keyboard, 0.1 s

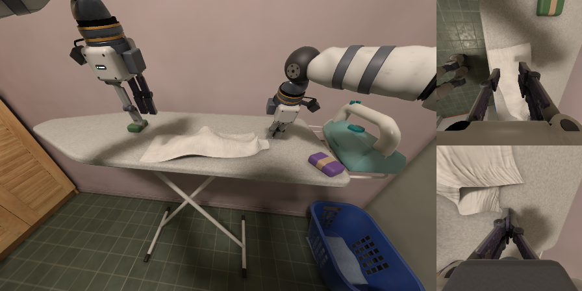R 190 256 433, 4 94 34, 13 -34 93, 0. L -190 142 345, 3 98 21, 14 -21 97, 36. Camera 1154, 0 57 82, 100 0 0

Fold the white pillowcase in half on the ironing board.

-
